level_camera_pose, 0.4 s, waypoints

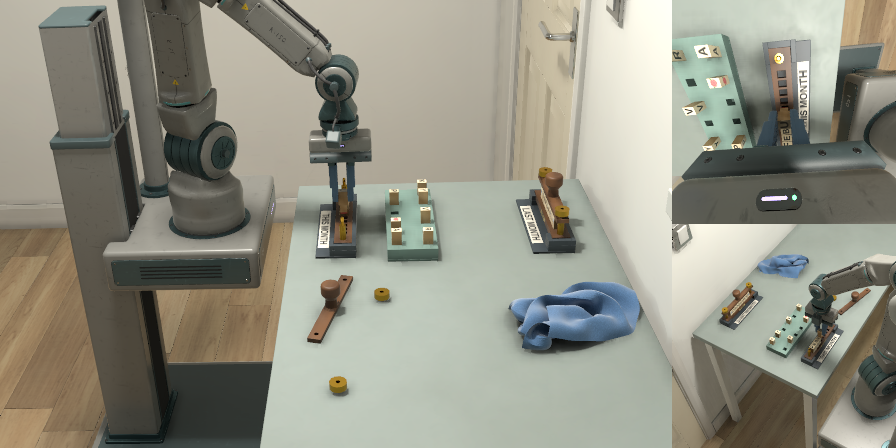R -18 733 1513, 1 100 0, -100 1 3, 17. Camera 1594, -2 47 88, 100 4 0
R496683628501600500400501503017

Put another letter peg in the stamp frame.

R496686629501600500400501503000
